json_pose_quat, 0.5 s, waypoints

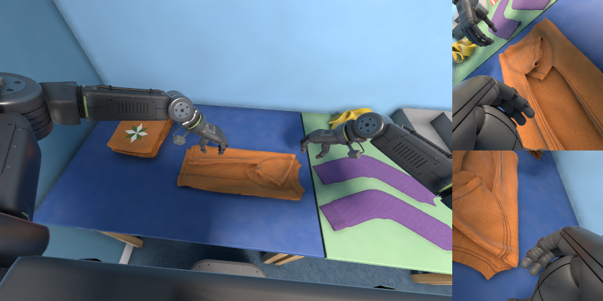R 523 -263 841, -5 0 -100, 50 87 -2, 36, tips 13 15 105, 18 64 105, 3 64 105, -11 65 102, -23 66 92. L 482 80 871, -2 10 -100, -11 99 10, 37, tips 13 -14 104, 18 -64 105, 3 -64 105, -10 -64 102, -23 -66 92. Base. Head 5 54. Camera 127 5 1381, 58 5 -81, 8 -100 0
{"right": {"position": [0.523, -0.263, 0.841], "rotation": [0.023, -0.257, -0.966, 0.004], "gripper": 0.036, "thumb": [0.013, 0.015, 0.105], "index": [0.018, 0.064, 0.105], "middle": [0.003, 0.064, 0.105], "ring": [-0.011, 0.065, 0.102], "little": [-0.023, 0.066, 0.092]}, "left": {"position": [0.482, 0.080, 0.871], "rotation": [0.009, 0.058, -0.997, -0.048], "gripper": 0.037, "thumb": [0.013, -0.014, 0.104], "index": [0.018, -0.064, 0.105], "middle": [0.003, -0.064, 0.105], "ring": [-0.010, -0.064, 0.102], "little": [-0.023, -0.066, 0.092]}, "base": [0.000, 0.000, 0.000], "head": [0.080, 0.949]}

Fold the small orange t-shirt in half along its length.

{"right": {"position": [0.524, -0.237, 0.833], "rotation": [0.005, -0.133, -0.991, -0.023], "middle": [0.003, 0.065, 0.105]}, "left": {"position": [0.406, -0.129, 0.863], "rotation": [0.000, -0.009, -0.999, -0.045], "thumb": [0.013, -0.014, 0.105], "little": [-0.023, -0.067, 0.092]}}
